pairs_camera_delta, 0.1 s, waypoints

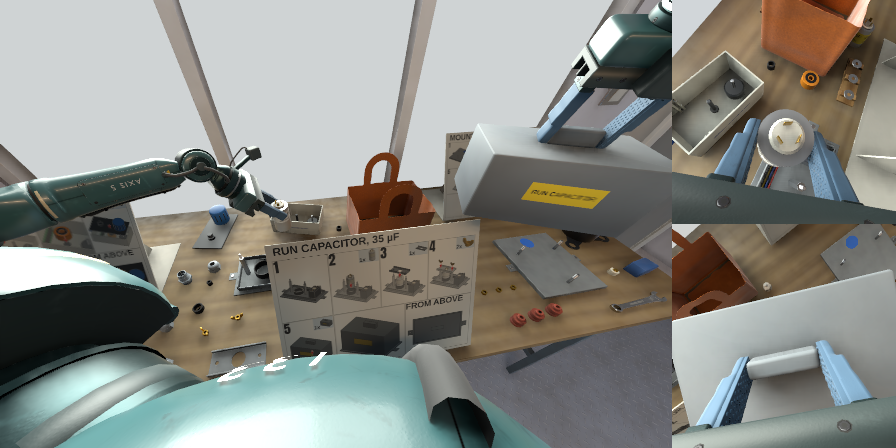R 330 -123 308, 7 48 87, 97 17 -17, 59. L -149 -39 586, 59 37 72, 40 64 -66, 44. Base. Head 21 44. Camera 1418, 0 -72 -69

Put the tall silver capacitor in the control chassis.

R: position x=-1 y=+0 z=-1 rotation rx=+0.0 ry=-0.2 rz=+0.2 grip=-10 | L: position x=+40 y=-7 z=+6 rotation rx=+0.0 ry=+1.0 rz=+1.0 grip=-10 | base forward=-3 left=+4 turn_left=+3.3 | head pan=-0.2 tilt=+0.0
